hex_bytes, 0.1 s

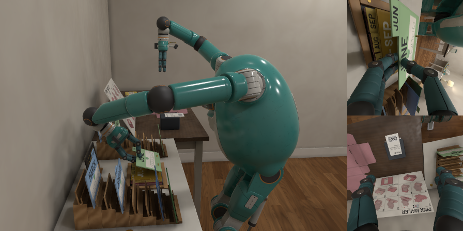R -57 209 1658, -1 100 0, -2 0 -100, 126, tips 0 -75 146, 12 74 147, -12 74 147. L -133 480 1081, 71 70 8, 69 -72 7, 0, tips 0 -1 142, 12 -14 150, -12 -14 150. Base. Camera 576, 0 28 96, 100 -1 0

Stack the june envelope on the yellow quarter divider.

8008008008008008000008008008008008008008008008007FF7C9836800800800FFF800800800800800800800800800800800800
